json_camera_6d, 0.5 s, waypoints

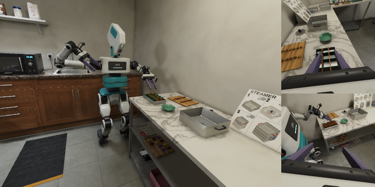R -400 -239 1137, 70 62 37, 2 50 -87, 128. L 125 -55 1261, 31 83 -46, -90 9 -43, 55. Base. Camera 466, 5 -95 -31
{"right": {"position": [-0.400, -0.239, 1.137], "rotation": [0.717, -0.612, -0.334, 0.019, 0.496, -0.868], "gripper": 0.128}, "left": {"position": [0.125, -0.055, 1.261], "rotation": [0.317, -0.547, -0.775, -0.897, 0.093, -0.432], "gripper": 0.055}, "base": [0.000, 0.000, 0.000]}

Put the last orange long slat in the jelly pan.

{"right": {"position": [-0.401, -0.239, 1.137], "rotation": [0.717, -0.612, -0.335, 0.019, 0.496, -0.868], "gripper": 0.128}, "left": {"position": [0.127, -0.097, 1.248], "rotation": [0.319, -0.544, -0.776, -0.896, 0.095, -0.435], "gripper": 0.070}, "base": [0.000, 0.000, 0.000]}
